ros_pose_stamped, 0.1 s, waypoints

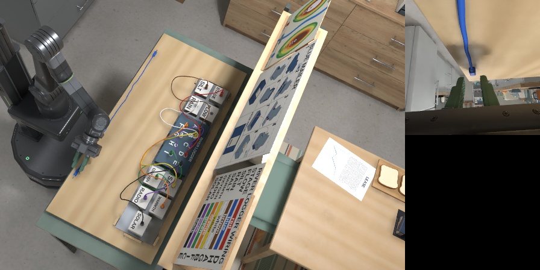R 386 -265 48, -1 -82 -58, 100 -1 -1, 26. Base. Camera 859 -644 1667, -4 43 -90, 90 41 16
pose: {position: {x: 0.3857, y: -0.2654, z: 0.0476}, orientation: {x: 0.631, y: 0.626, z: -0.329, w: 0.321}}
gripper: {position: 0.0258}
base: {forward: 0.0000, left: 0.0000, turn_left: 0.000}

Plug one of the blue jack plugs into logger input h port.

pose: {position: {x: 0.3863, y: -0.2728, z: 0.0382}, orientation: {x: 0.630, y: 0.626, z: -0.328, w: 0.322}}
base: {forward: 0.0000, left: 0.0001, turn_left: 0.001}
